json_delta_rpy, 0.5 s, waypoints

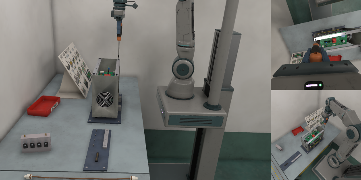R 410 -183 416, 0 0 -100, 12 99 0, 31. Base. Camera 388 1250 639, -6 -92 -38, -100 4 6

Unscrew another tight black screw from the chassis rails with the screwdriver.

{"arm": {"position": {"x": 0.1, "y": 0.0, "z": -7.7}, "grip": 0.20}}
